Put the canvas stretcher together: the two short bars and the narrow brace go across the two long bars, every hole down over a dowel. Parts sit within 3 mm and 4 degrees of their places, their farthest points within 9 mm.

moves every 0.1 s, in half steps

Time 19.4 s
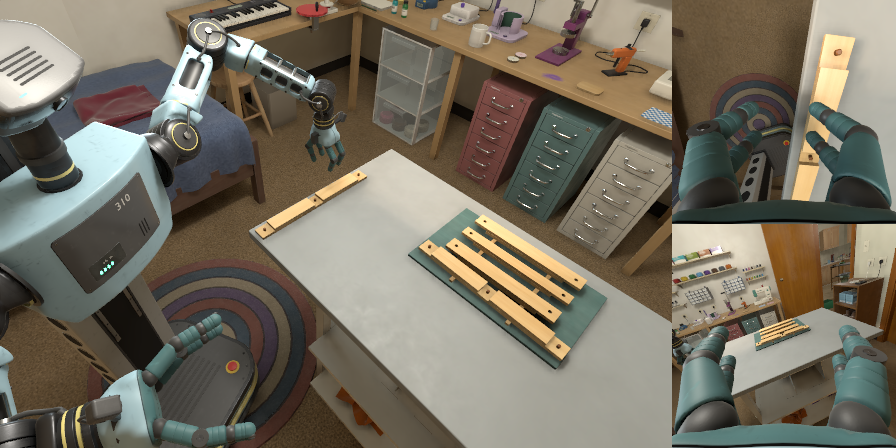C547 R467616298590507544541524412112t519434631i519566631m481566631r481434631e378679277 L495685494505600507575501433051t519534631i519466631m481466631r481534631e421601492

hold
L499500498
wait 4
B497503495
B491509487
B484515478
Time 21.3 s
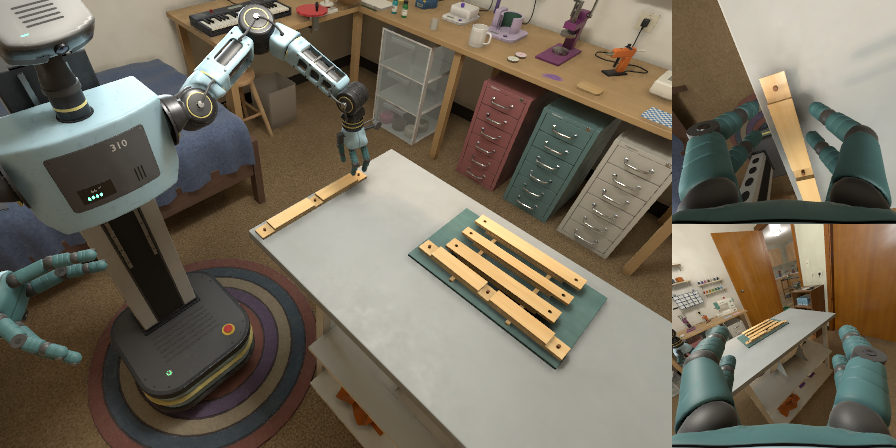C547 R409616324600507502500524403112t519434631i519566631m481566631r481434631e320679342 L517684489508600504540501408051t519534631i519466631m481466631r481534631e451601520

B454549430
B455547432
B457545435
B460542440
B464538446
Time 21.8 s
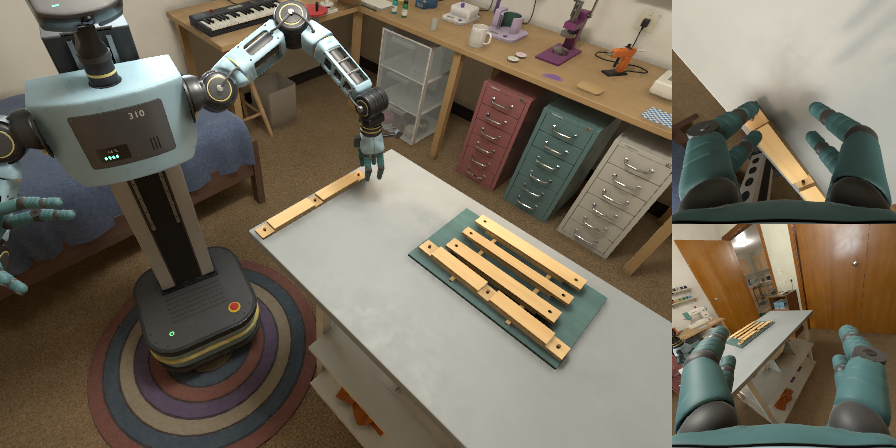C547 R383616351597507477476524406112t519434631i519566631m481566631r481434631e301679391 L530685483509600502515500401051t519534631i519466631m481466631r481534631e473601529

B468533452
B472527459
B477522467
B483516476
B490510485
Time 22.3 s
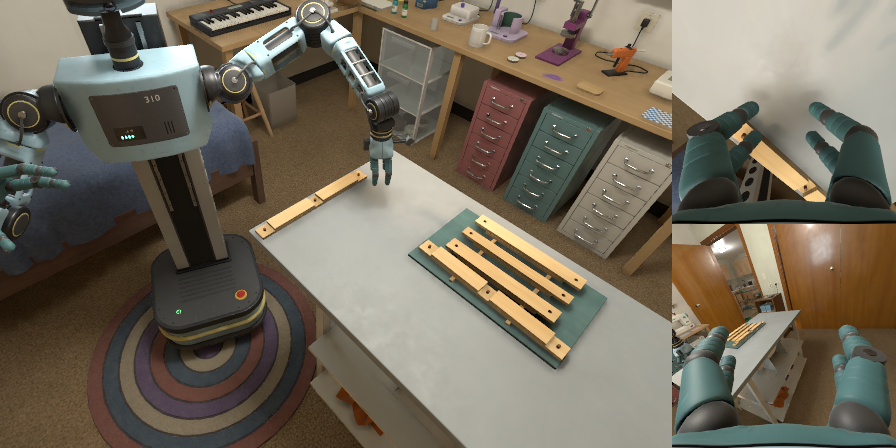C547 R372616368593507463462524411112t519434631i519566631m481566631r481434631e296679420 L536685478509600500500500400051t519534631i519466631m481466631r481534631e486601532

B496505493
B497504495
B493508489
B488516480
B483523471
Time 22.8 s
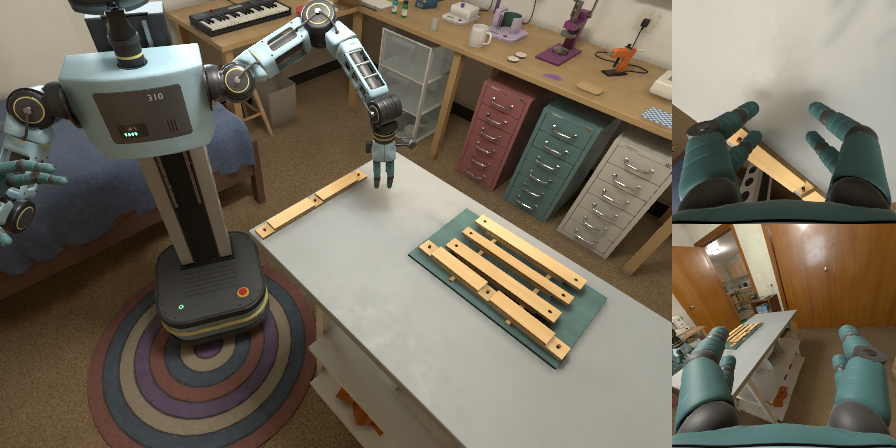C547 R368617372591507459458525412112t519434631i519566631m481566631r481434631e296679428 L537684475509600501496501400051t519534631i519466631m481466631r481534631e490601532

B478530463
B474536455
B471541449
B468545443
B465550439
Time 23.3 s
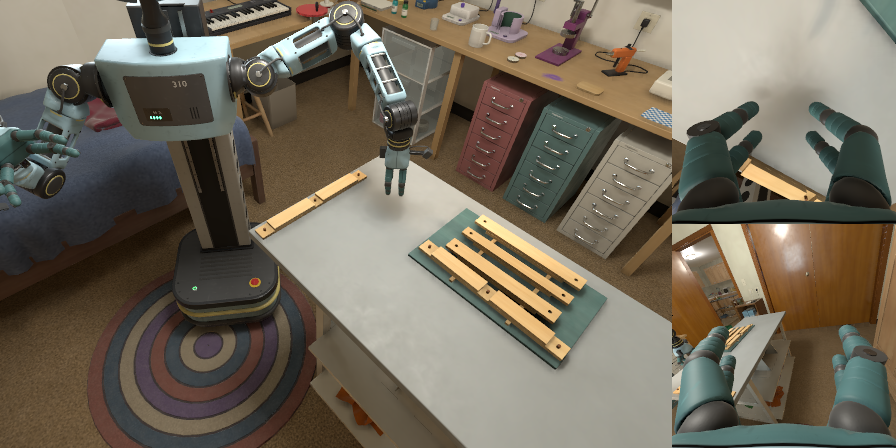C547 R363616395582507443443524421112t519434631i519566631m481566631r481434631e301679463 L547684466509600499478501402051t519534631i519466631m481466631r481534631e511601530

B463553435
B462555432
B462556430
B462556430
B462556431
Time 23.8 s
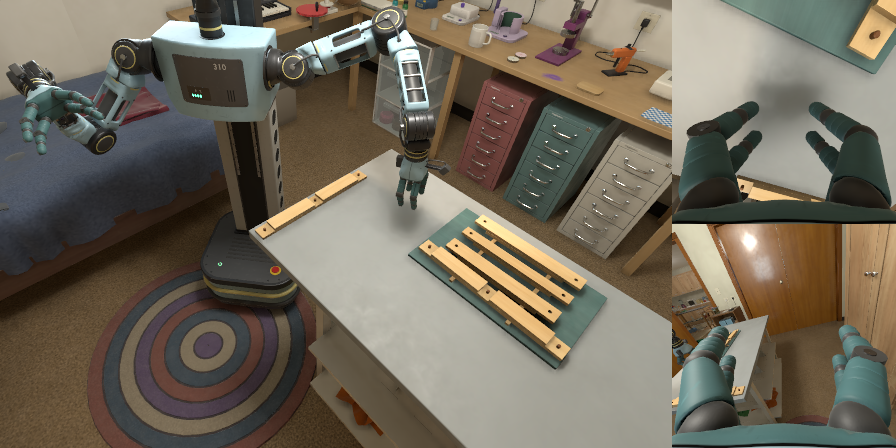C547 R359616431565506424425524438112t519434631i519566631m481566631r481434631e319679509 L556683451509600496454500411051t519534631i519466631m481466631r481534631e539602519

B462555433
B464552436
B466548440
B469544445
B472539451
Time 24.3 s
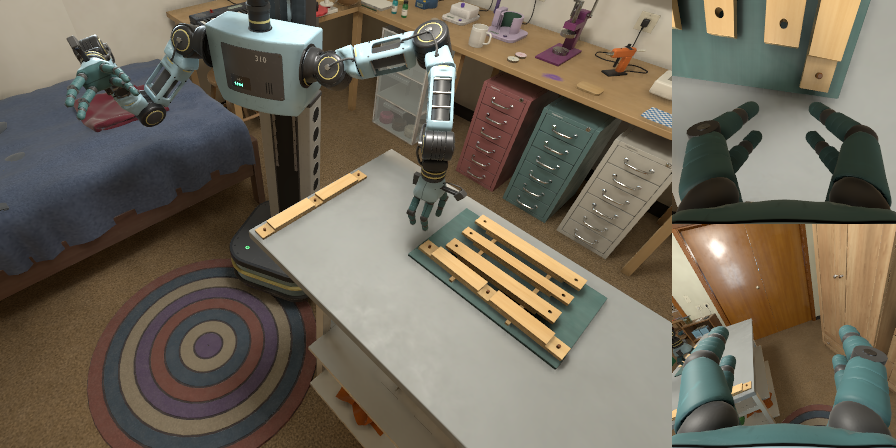C547 R368616460544507411412524458112t519434631i519566631m481566631r481434631e345678547 L563684433507600494434500425051t519534631i519466631m481466631r481534631e562603503

B476533458
B481527465
B486521473
B490514482
B494506492
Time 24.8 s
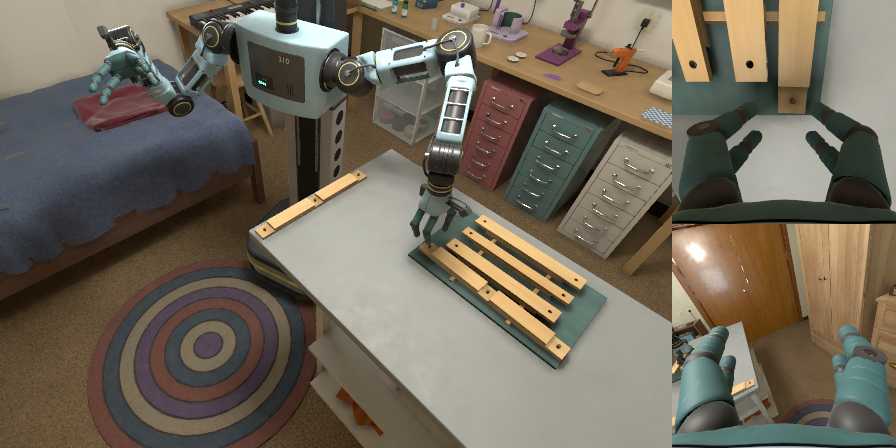C547 R374616474533507406408524469112t519434631i519566631m481566631r481434631e362679565 L564685423506600494425500434051t519534631i519466631m481466631r481534631e571601496

hold
hold
hold
hold
hold
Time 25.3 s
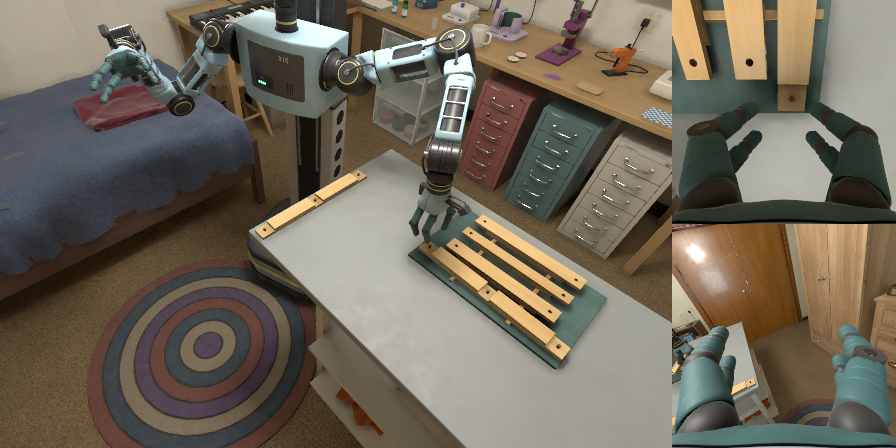C547 R373616475533507406408524470112t519434631i519566631m481566631r481434631e362679565 L564685423506600494425500434051t519534631i519466631m481466631r481534631e572601496

hold
hold
hold
hold
hold
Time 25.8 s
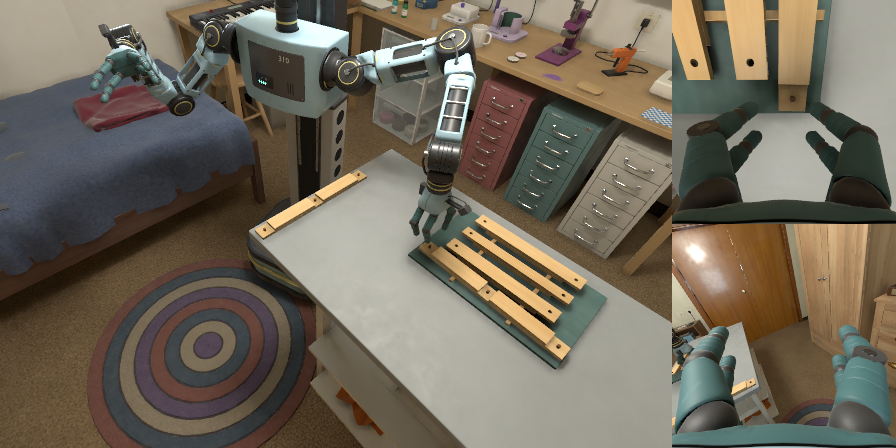C547 R374616475533507406408524470112t519434631i519566631m481566631r481434631e363679565 L564685423506600494425500434051t519534631i519466631m481466631r481534631e572601496

L494514492
L491528487500502500500
L490544483
L490554483500502500500
L489556487
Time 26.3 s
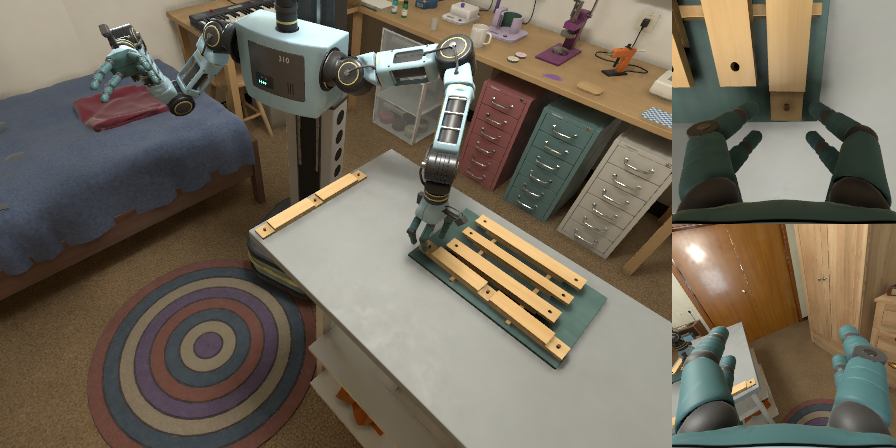C547 R374616475533507406408524470112t519434631i519566631m481566631r481434631e363679565 L563692421506600494424500435051t519534631i519466631m481466631r481534631e572604492

L490550489
L486532490
L483516487
L479506484
L477502484
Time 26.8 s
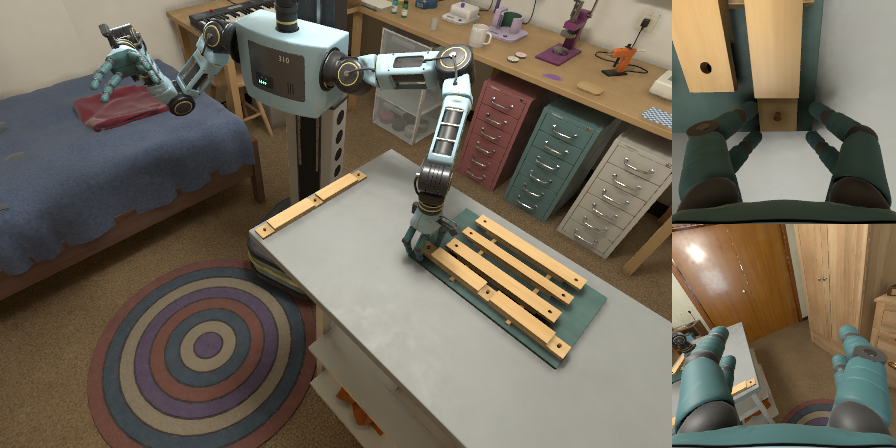C547 R374616475533507406408524470112t519434631i519566631m481566631r481434631e363679565 L561697418506600494424500435052t519534631i519466631m481466631r481534631e572608488

L479492484i500501500
L484480488
L494462490
L507448487
L533454469500498500500
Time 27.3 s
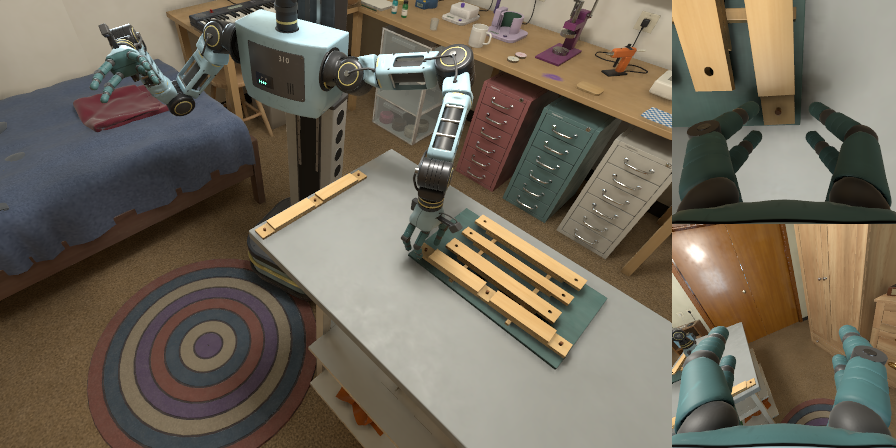C547 R374616475533507406408524470112t519434631i519566631m481566631r481434631e363679565 L560690416506600493424500435051t519534631i519466631m481466631r481534631e572608488

L557470446500496500500
L574486426500494500500
L583498416500492500500
L584502412499492498500
L581504417499492498500
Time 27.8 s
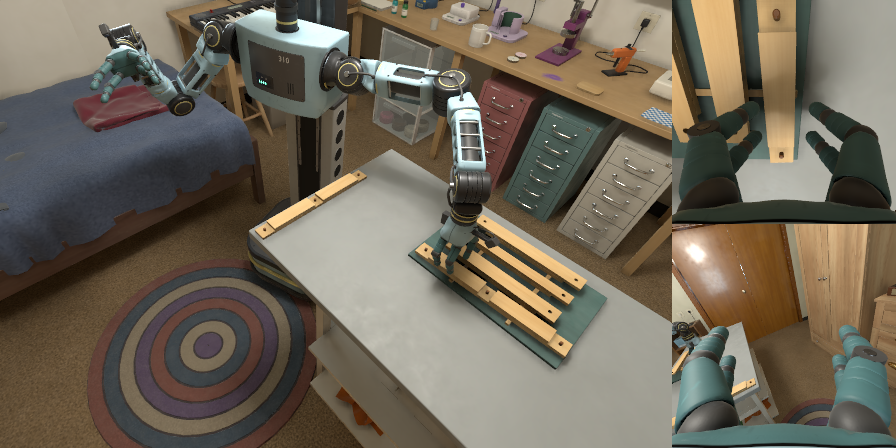C547 R374616475533507406408524470112t519434631i519566631m481566631r481434631e363679565 L576687399506600494427500432051t519534631i519466631m481466631r481534631e570619480

L566506436
L546508458500494498500
L522508477
hold
hold
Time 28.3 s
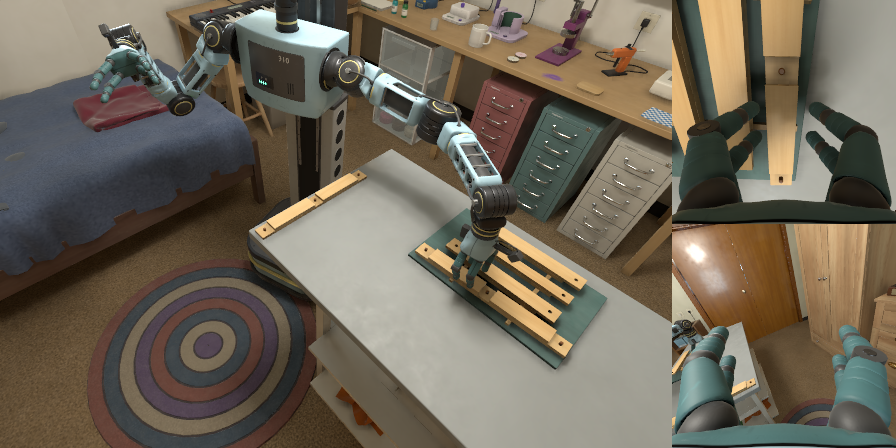C547 R374616475533507406408524470112t519434631i519566631m481566631r481434631e363679565 L584688392506600494429500429051t519534631i519466631m481466631r481534631e563634470

L498502500
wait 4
L494500500
hold
hold
hold
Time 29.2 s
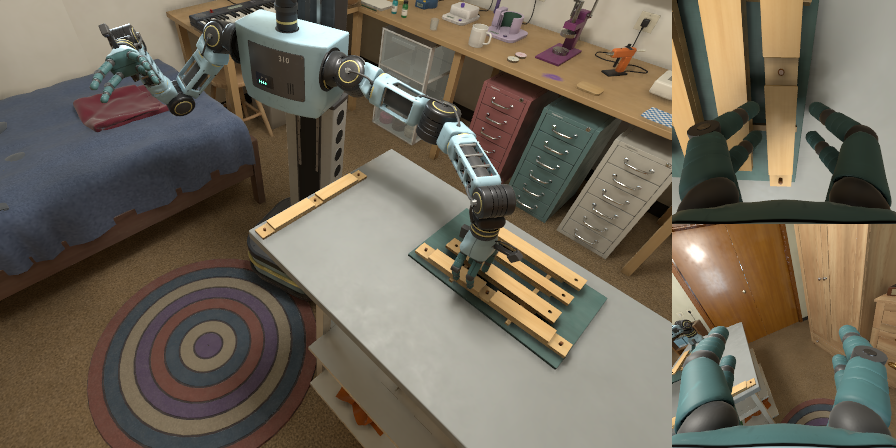C547 R374616475533507406408524470112t519434631i519566631m481566631r481434631e363679565 L584688392507600494429500429051t519533631i519466631m481466631r481534631e563634470

L497508503t500499500i500501500m500501500r500499500
L499516506500502500500t500495499i500508499m500508499r500492499
L499526506t500499500i500501500m500501500r500499500
L499532504t500493499i500510498m500510499r500490499
L498532501t500501500i500498500m500498500r500502500
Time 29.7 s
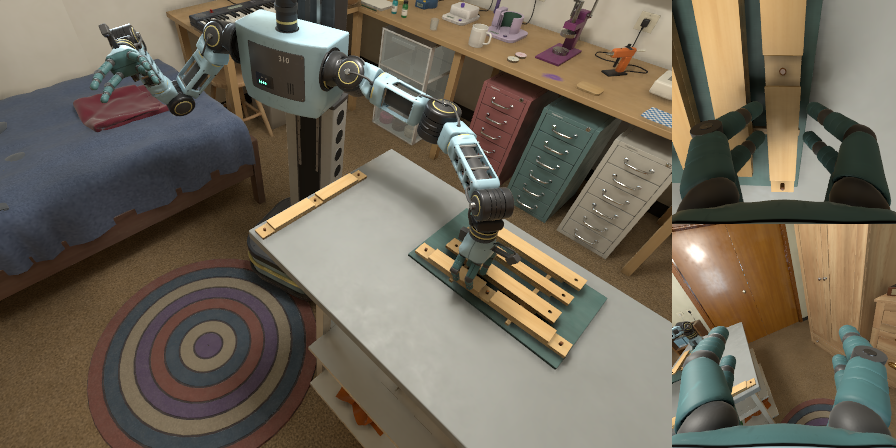C547 R374616475533507406408524470112t519434631i519566631m481566631r481434631e363679565 L584691393507600494429500430043t519530631i519471631m481471631r481529631e564634471

L496528501
L496518501r500504501
hold
hold
hold
Lt500493500i500509500m500509500r500493500
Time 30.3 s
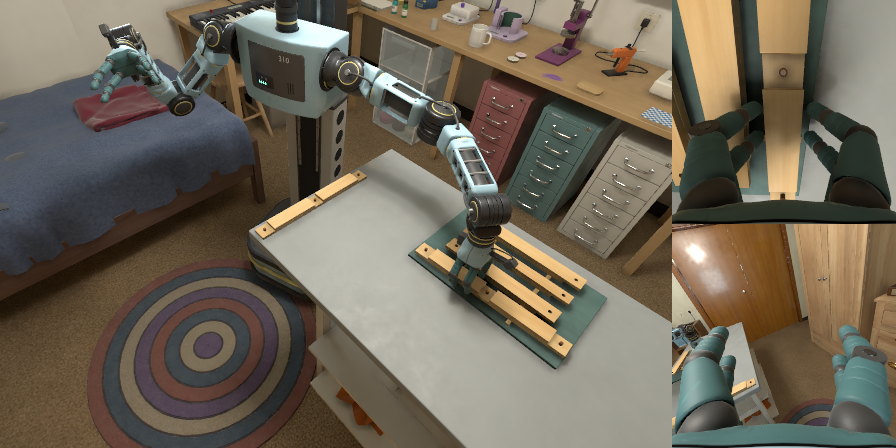C547 R374616475533507406408524470112t519434631i519566631m481566631r481434631e363679565 L584695393506600494429500430047t519531631i519469631m481469631r481531631e564635471

Lr500491500
hold
Lt500496500i500507499m500505500r500493499
Lt500493500i500510499m500508500r500490498
Lt500491499i500513498m500512499r500486497
Lt500489499i500514498m500513499r500484497
Lt500488498i500516497m500515497r500483496
Lt500488497i500517495m500517495r500483495
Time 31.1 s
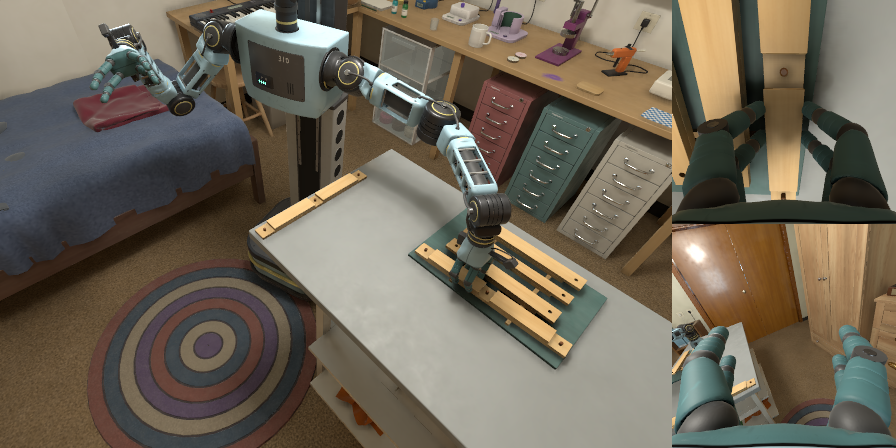C547 R374616475533507406408524470112t519434631i519566631m481566631r481434631e363679565 L584695393507600494429500430035t519525632i519474633m481474633r481525632e564635470

hold
hold
L498494501
L498482501
L496462501
L496448501
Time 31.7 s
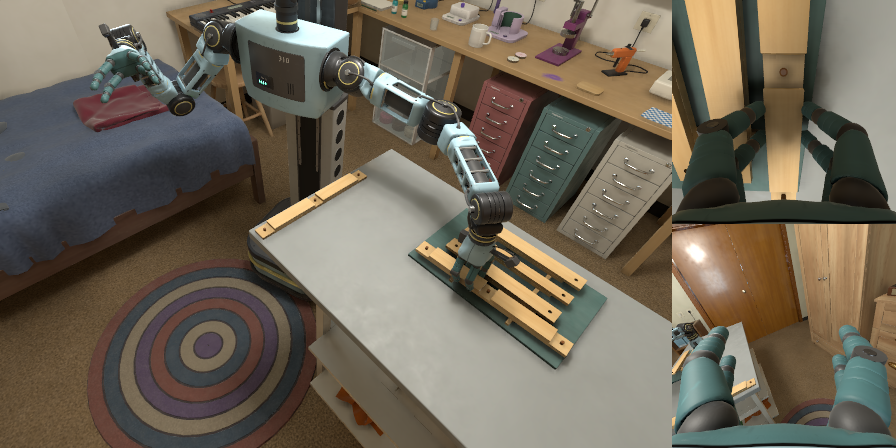C547 R374616475533507406408524470112t519434631i519566631m481566631r481434631e363679565 L585692393506600494429500430035t519525632i519474632m481474632r481525632e564634471

L496450501
L496460501
L496476501
hold
hold
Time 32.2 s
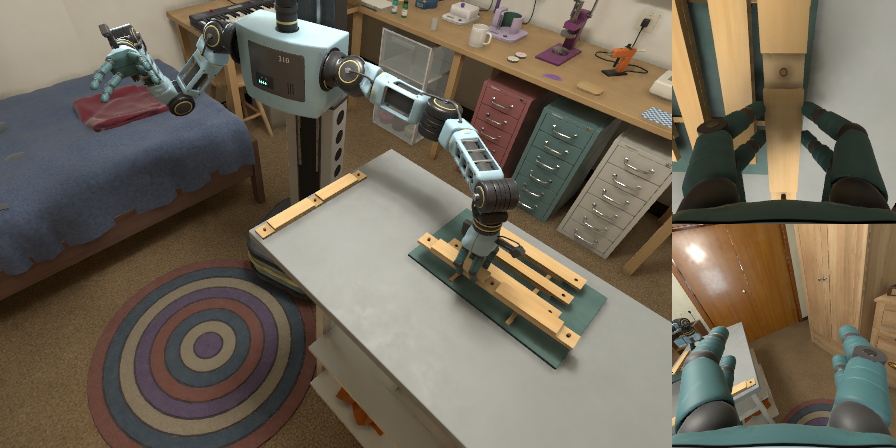C547 R374616475533507406408524470112t519434631i519566631m481566631r481434631e363679565 L584684393506600494429500430035t519525632i519474632m481474632r481525632e564632471

hold
hold
L493500504500506500500
L485500509500512500500
L473500518498524500500
L463500526498534500500
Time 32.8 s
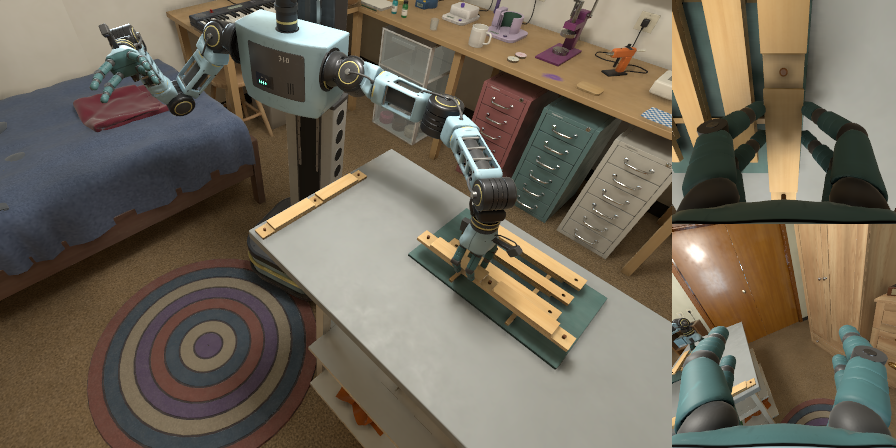C547 R374616475533507406408524470112t519434631i519566631m481566631r481434631e363679565 L583684394506600493424500435035t519525632i519474632m481474632r481525632e566630473

L455500532500542500500
L450500535500546500500
L450500535500548500500
L452500535500548500500
L454502534502548500500e509468529
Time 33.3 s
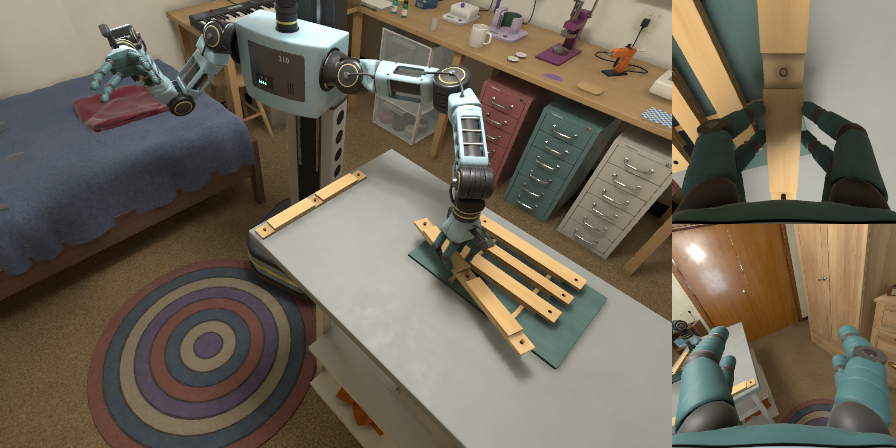C547 R374616475533507406408524470112t519434631i519566631m481566631r481434631e363679565 L575684400505599491409501459035t519525632i519474632m481474632r481525632e570616481

L455500532502548500500
L453500531500548500500
L453500531500548500500
L455500532500550500500
L455500532502550500500
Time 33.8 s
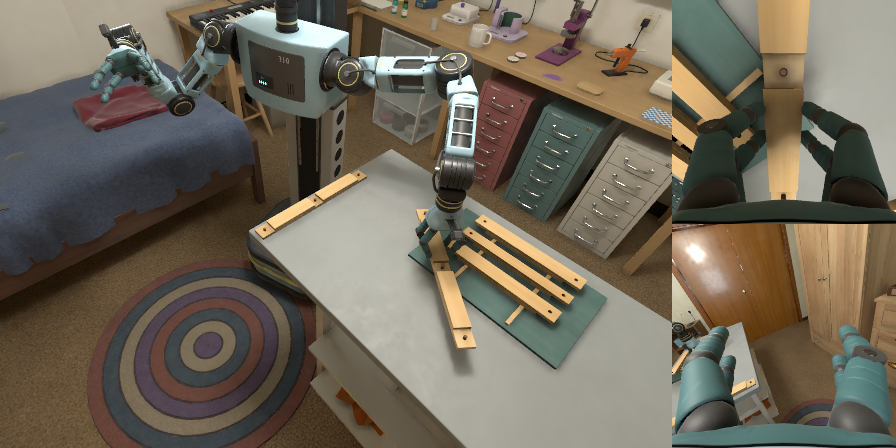C547 R374616475533507406408524470112t519434631i519566631m481566631r481434631e362679565 L565684408501599490400501497035t519525632i519474632m481474632r481525632e571610486

L455500530500548502500
L455500530500548500500
L455500530500548500500
L455500532500548500500
L453500531502548500500
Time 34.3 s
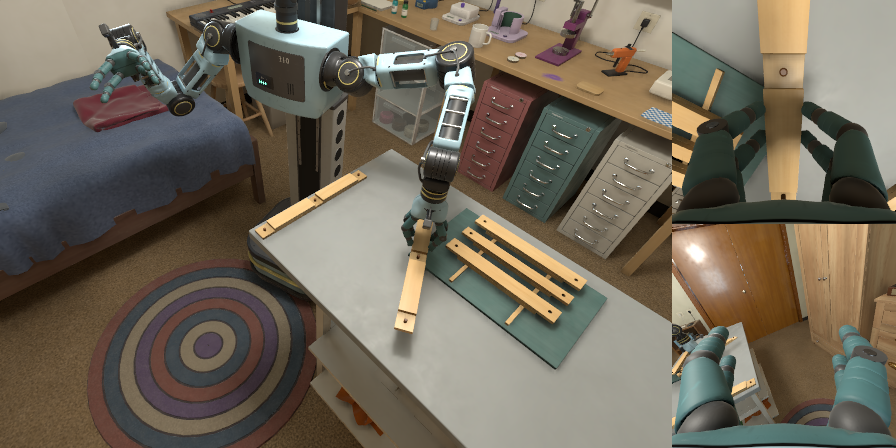C547 R374616475533507406408524470112t519434631i519566631m481566631r481434631e362679565 L556684415498599490406501533035t519525632i519474632m481474632r481525632e572607491

L453500531500548500500
L453500531500548500500
L452502533500548500500
L452514533500548500500
L453528531502546500500
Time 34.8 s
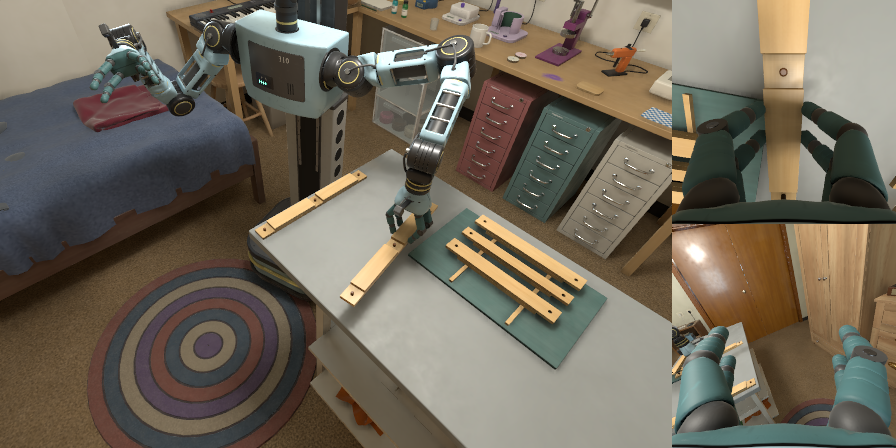C547 R374616475533507406408524470112t519434631i519566631m481566631r481434631e362679565 L547684421495599491421502561035t519525632i519474632m481474632r481525632e572605494

L464552522502532500500
L478570513502518500500
L489568503
L496552501
L496528499
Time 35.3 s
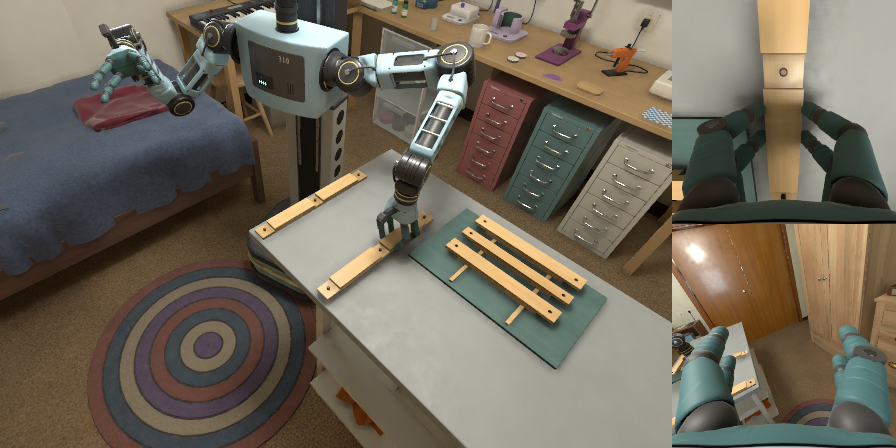C547 R374616475533507406408524470112t519434631i519566631m481566631r481434631e362679565 L542696425493600493433501574035t519525632i519474632m481474632r481525632e572608491

hold
L496504501
hold
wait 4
L497500497
hold
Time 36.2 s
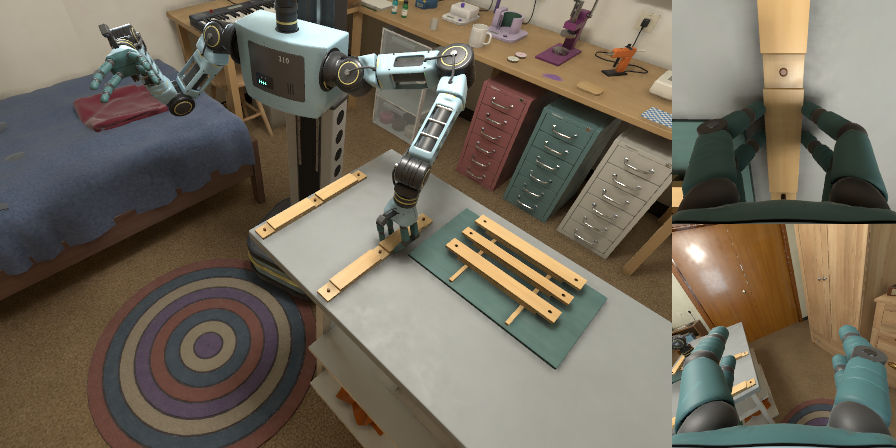C547 R374616475533507406408524470112t519434631i519566631m481566631r481434631e362679565 L542698425493600493433501574035t519525632i519474632m481474632r481525632e572608490

hold
hold
L494506500500500502500
L493510504
L493510504
hold
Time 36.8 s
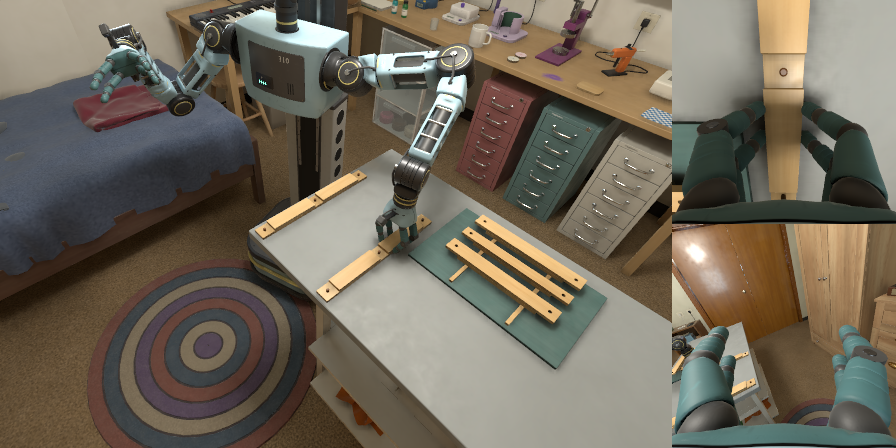C547 R374616475533507406408524470112t519434631i519566631m481566631r481434631e362679565 L542699425493599492433501574035t519525632i519474632m481474632r481525632e572608490

hold
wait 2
R510512500501496502500t500506500i500494500m500494500r500506500 L498504500t500500499i500503499m500503499r500498499
R527522501503492505500t500512500i500488500m500488500r500512500 L498506500t500500499i500501500m500501500r500499500
R556538500506486510500t500511500i500489500m500489500r500511500 Lt500501500i500499500m500499500r500501500
R581554498509482515500t500511500i500489500m500489500r500511500 L496504499t500502500i500497500m500497500r500502500
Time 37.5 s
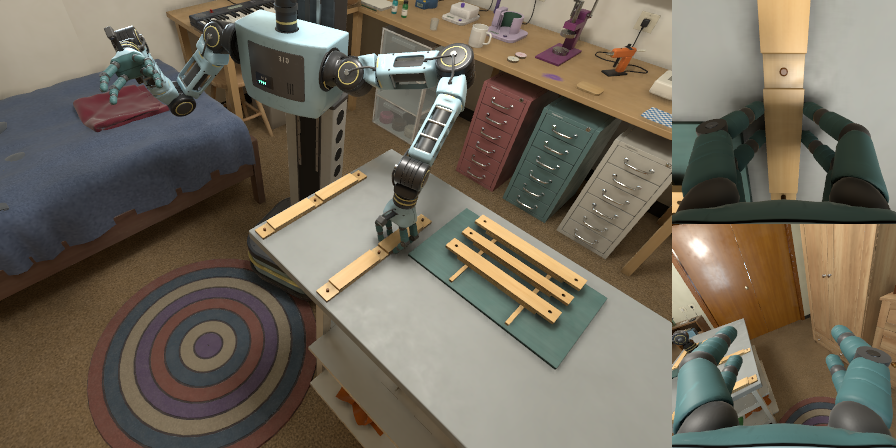C547 R378619475536509407408522466095t519445631i519556632m481556632r481444632e363680566 L542699425493599492433501574038t519526632i519472632m481473632r481527632e572608490

R599564498510476517500t500511500i500489500m500489500r500511500 L496492499t500504501i500495500m500495500r500504500
R610570499512474519500t500511500i500489500m500489500r500511500 L497472497t500509500i500491499m500491499r500509499
R613572502512472519500t500511500i500490500m500490500r500510500e512506495 L501438496498498500500t500507499i500495499m500494499r500506499
R615574502513470522500t500511500i500490500m500490500r500510500e510504486 L510414492494492500500t500503499i500498499m500498499
R615574502513470522500t500505500i500489500m500489500r500511500e510502478 L529418485489482501500e504472549
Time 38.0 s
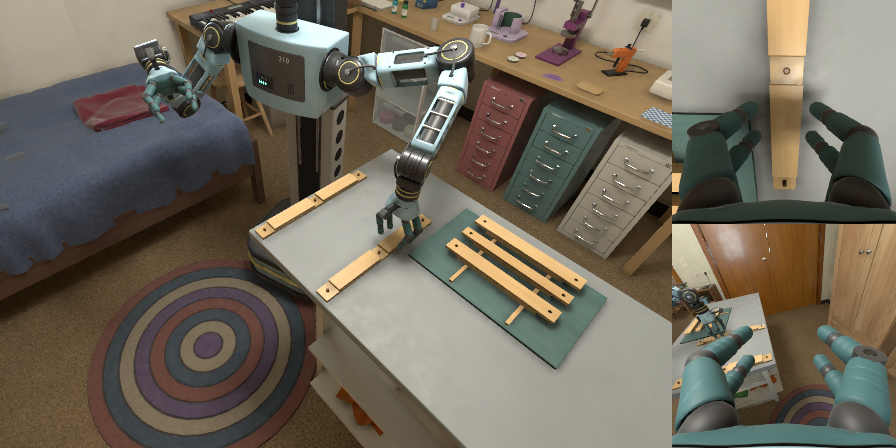C547 R402633474550522416413513452064t519461632i519542632m481542632r481459632e366682567 L543691425493599491432502573053t519534631i519466632m481465632r481534631e573605493

R615574500513470522500t500505500i500496500m500496500r500504500e508500469 L545438476484470500500
R617574501513470522500i500496499m500496499r500504499e508502459 L557466471481462501500
R615574500513470522500t500504499i500495499m500495499r500505499e513502450 L560482468477460500500
R615574500513470522500t500511498i500481497m500481497r500519497e519502441 L560492468477458500500
R615574500513470522500t500504499i500494499m500494499r500506499e527502433 L557494469477458500500
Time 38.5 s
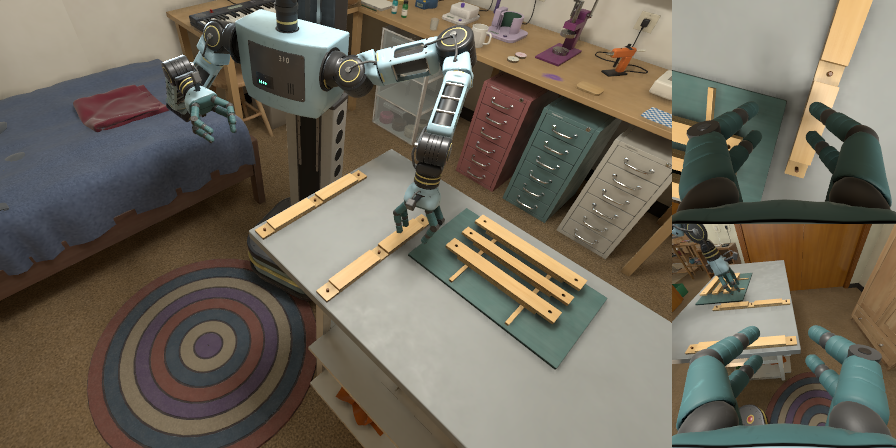C547 R428648474561538431424505435045t519469631i519530631m481530631r481470631e368682561 L554682419496597476416510553052t519534631i519466631m481466631r481534631e573601501

R615574500513470522500t500498500i500503500m500503500r500497500e535502428 L557498471477458500500
R617574501513470522500i500508501m500508501r500492501e542502424 L555498470477458500500
R615574500513470522500t500496501e549500421 L555498470475458500500
R615574500513472522500e555498419 L555498470475458500500
R614570500513472522500e561496422 L552498472477460500500
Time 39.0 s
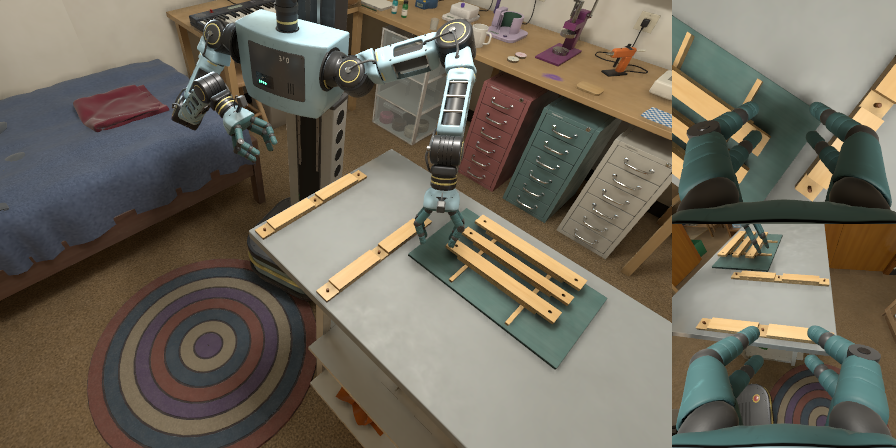C547 R451662474566552447437501422049t519467631i519532631m481532631r481468631e375683548 L566681413504592461404515525052t519534631i519466631m481466631r481534631e572599503

R608566498512474519500e564494427 L551498469477460500500
R587554499509478515500e558494440 L553498470477460500500
R560542499505484512500 L552498472477458500500
R533526500 L550498471475458500500
L550498471475458500500
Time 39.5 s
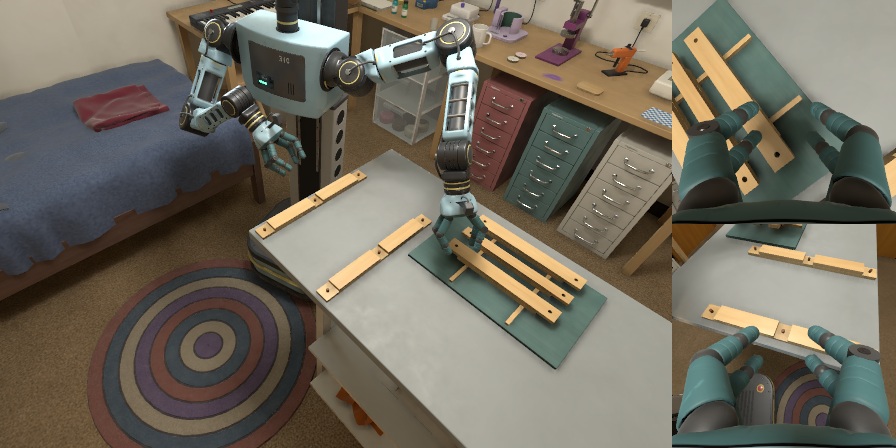C547 R471674474567564462450500413050t519467631i519533631m481533631r481467631e384682538 L580680406518584448402515490052t519534631i519466631m481466631r481534631e571598501

L551498469475458500500
L553498470477458500500
L555498469477458500500
L555498469477458500500
L558498467475458500500
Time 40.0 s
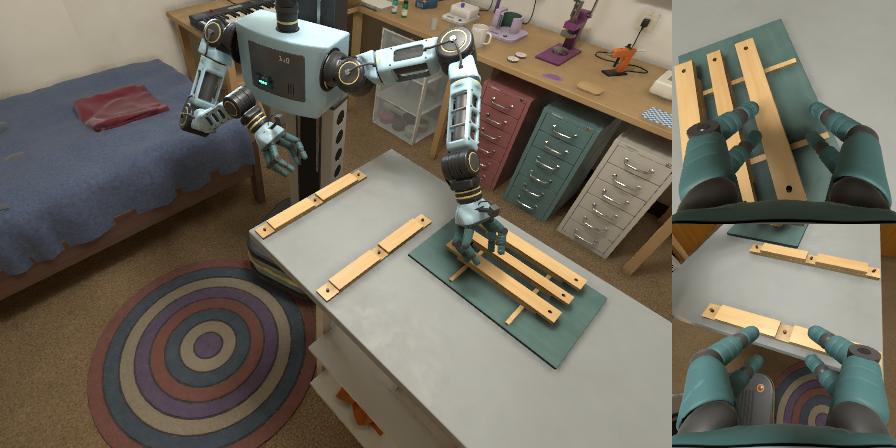C547 R472675475567564462451499413050t519467631i519533631m481533631r481467631e384682537 L592679399534575443410510458052t519534631i519466631m481466631r481534631e572601497

L558500467477458500500
L556508467477460500500
L553518470480464499500
L536530478486474499500
L517534488
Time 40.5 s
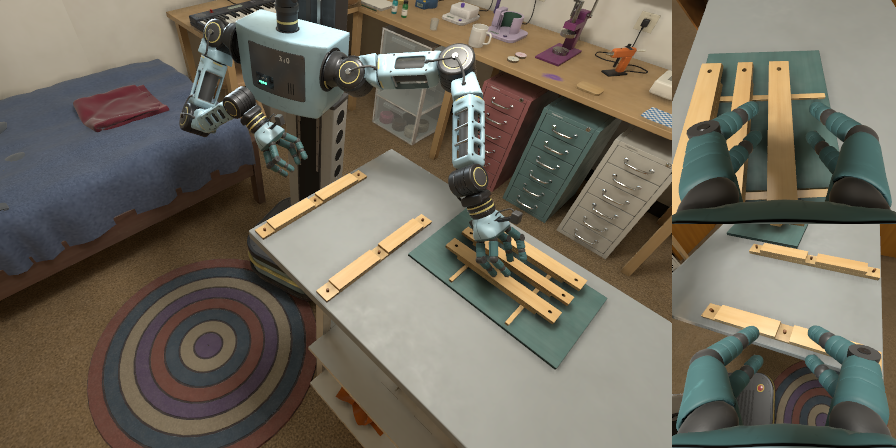C547 R472675474567564462451499413050t519467631i519533631m481533631r481467631e384682538 L605681392549566444424501435052t519534631i519466631m481466631r481534631e573610491

R496502499 L503528497496494499500
hold
hold
hold
hold
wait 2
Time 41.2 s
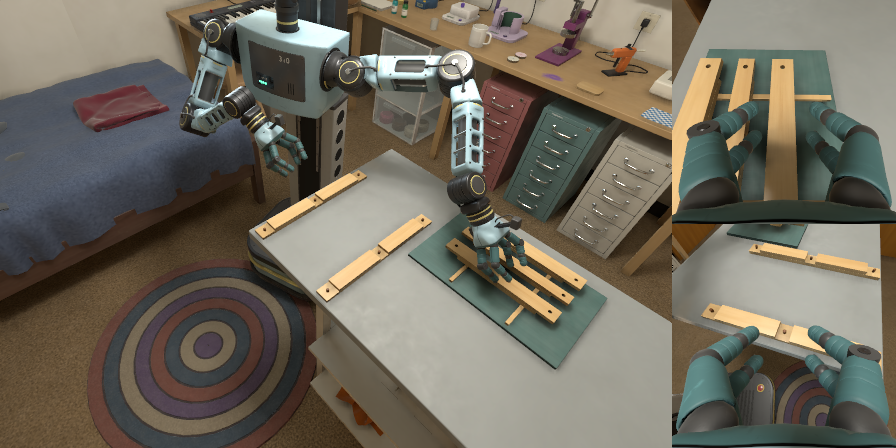C547 R472675474567564462451500413050t519467631i519533631m481533631r481467631e384682537 L606685392551565444426500433052t519534631i519466631m481466631r481534631e573612490

R494504499
hold
hold
hold
L498508500
L500518502
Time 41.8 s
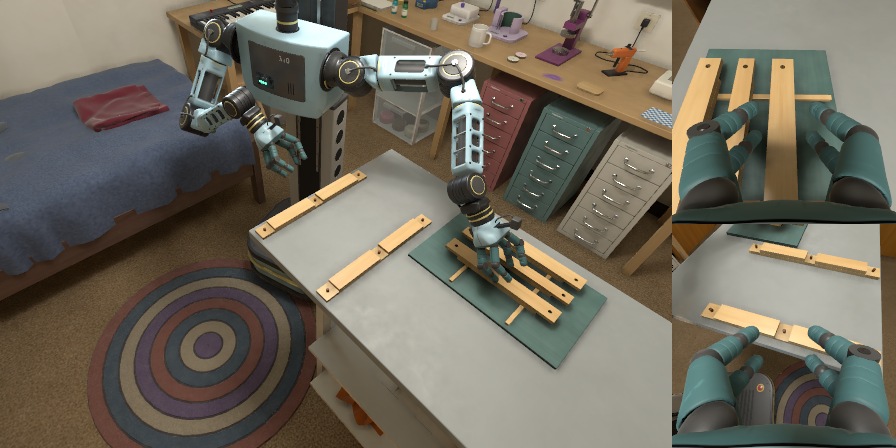C547 R471675474567564462451500413050t519467631i519533631m481533631r481467631e384682538 L606685392551565444426500433052t519534631i519466631m481466631r481534631e573612490

L500528502
L500534502
L498532501
L496528499
L496518501
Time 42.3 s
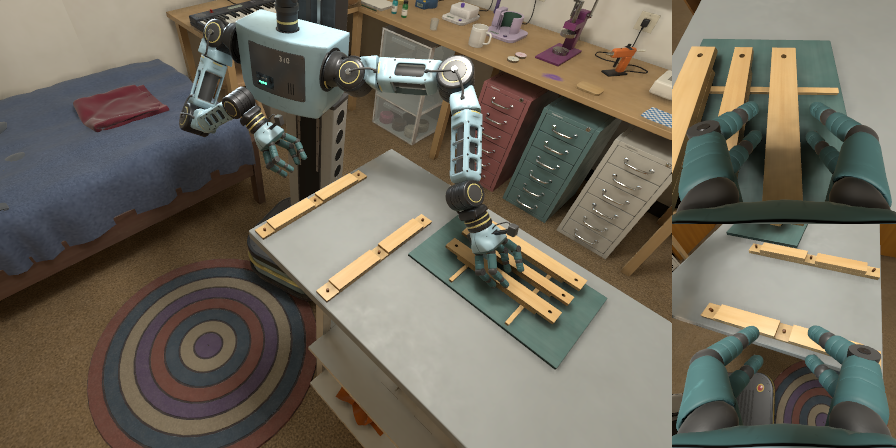C547 R471675474567564462451500413050t519467631i519533631m481533631r481467631e384682538 L606691392551565444426500433052t519534631i519466631m481466631r481534631e573614488

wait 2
L496502499
L496502499
hold
Lm500512500r500488501
Lm500510501r500490502
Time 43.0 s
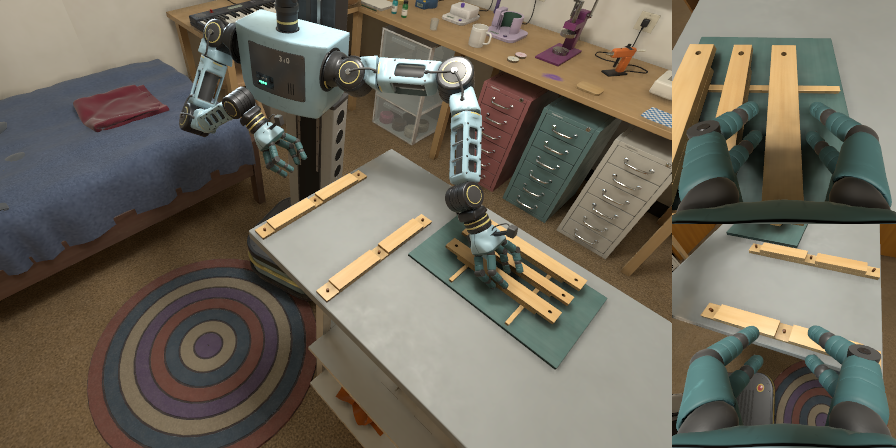C547 R471675474567564462451500413050t519467631i519533631m481533631r481467631e384682538 L606692392551565444426500433052t519534631i519466631m481466631r481534631e573615488

Lm500510501r500490501
Lm500510501r500489500
Lm500510500r500488499
Lm500512499r500488499
Lr500488498
Lm500513498
Lm500512498
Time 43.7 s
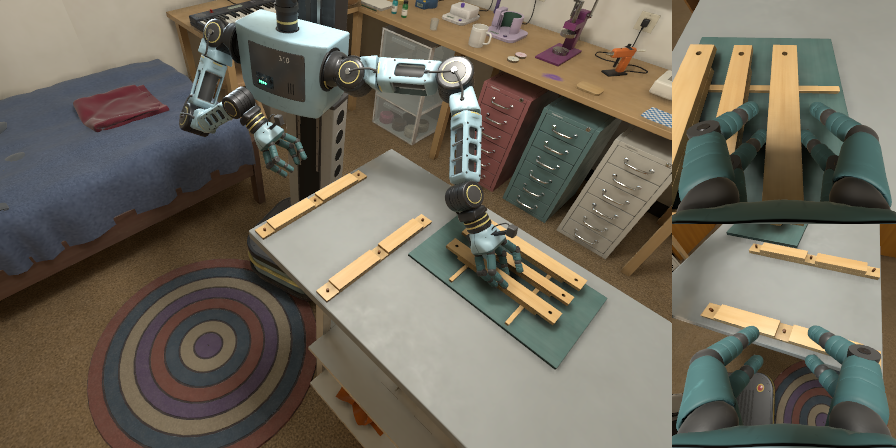C547 R471675474567564462451500413050t519467631i519533631m481533631r481467631e384682538 L606692392551565444426500433052t519534631i519466631m481474634r481526634e573615488

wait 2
L496494499
L496482499
L498464500
L498448501
L498448501
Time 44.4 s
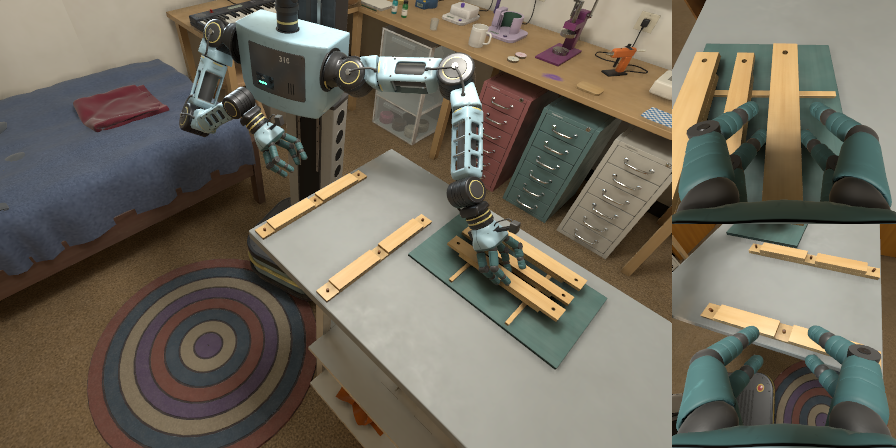C547 R471675474567564462451500413050t519467631i519533631m481533631r481467631e384682538 L606687392551565444426500433052t519534631i519466631m481474634r481526634e573612489

L496460501
L496478499
hold
hold
hold
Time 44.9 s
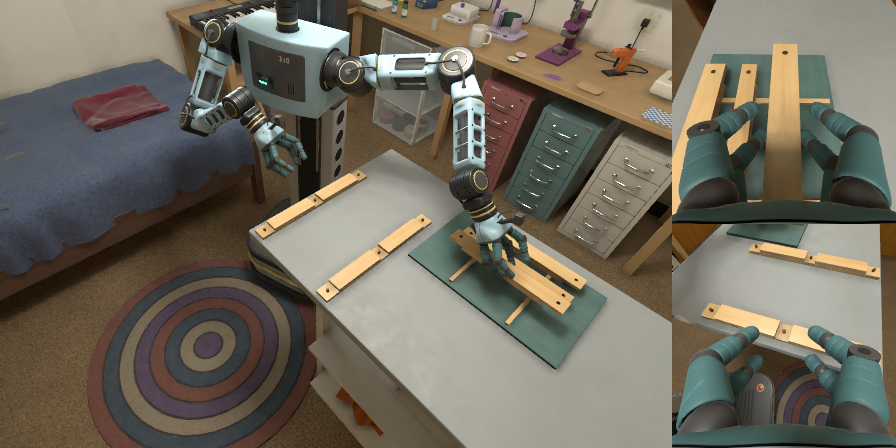C547 R471675474567564462451500413050t519467631i519533631m481533631r481467631e384682538 L606682392551565444426500433052t519534631i519466631m481474634r481526634e573610491

hold
hold
L481500501
L462500503
L430500507
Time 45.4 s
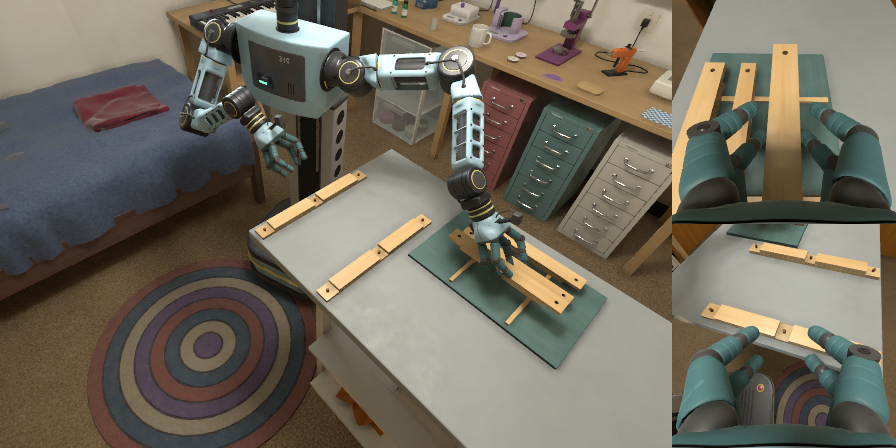C547 R471675474567564462451500413050t519467631i519533631m481533631r481467631e384682538 L604681393551565444426500433052t519534631i519466631m481474634r481526634e573610491

L402500511
L382500512e502506500
L371500513e503514497
L365500513
L362502515
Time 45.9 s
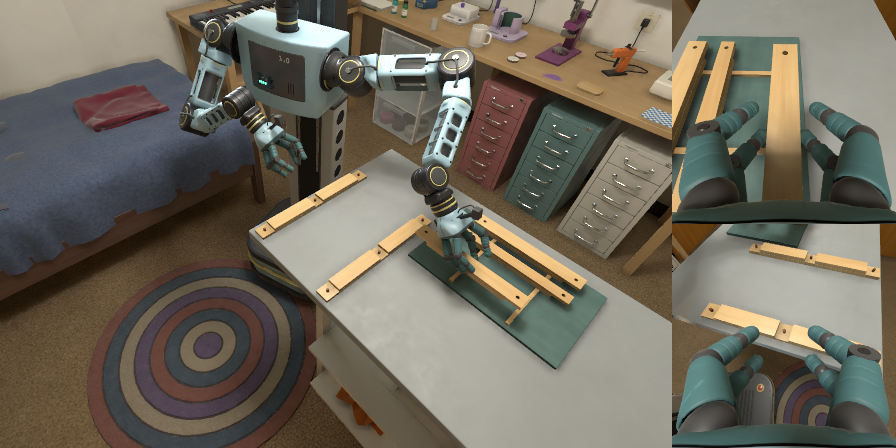C547 R471675474567564462451500413050t519467631i519533631m481533631r481467631e384682538 L581681395551565444426500433052t519534631i519466631m481474634r481526634e573611491

L362502515
L362502515
L363500513502498500500
L363500513
L363502513
